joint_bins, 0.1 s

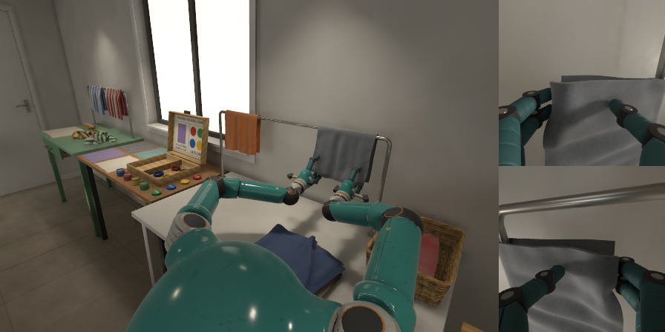R joints 129 27 -108 71 -2 -74 -58, 783 35 263, 96 0 26, 26 1 -96, 45, tips 0 -30 144, 12 32 146, -12 31 146. L joints 101 64 -75 92 -26 -57 -70, 786 218 259, 97 2 26, -26 -2 97, 67, tips 0 43 146, 12 -41 147, -12 -40 147. Torso joints 359. Base. Camera -261 -289 695, 70 61 -36, 66 -76 0

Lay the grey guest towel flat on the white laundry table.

128 128 128 128 128 128 128 59 128 128 128 128 128 128 128 128 128 128 128 128 128 128 128 128 101 128 116 126 128 137 126 128 137 126 128 128 128 128
